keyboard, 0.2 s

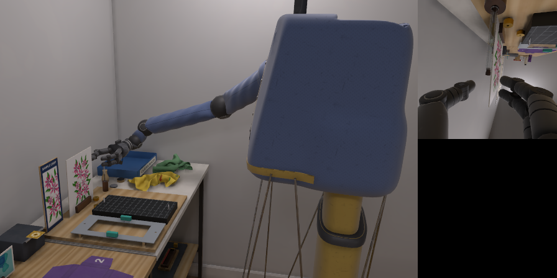R -507 587 1668, -49 8 -87, 87 3 -49, 49, tips 0 -36 177, 15 35 178, -15 35 178. Base. Camera 778, 1 27 96, 100 -2 0

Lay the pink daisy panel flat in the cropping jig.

> d1 r1 s2
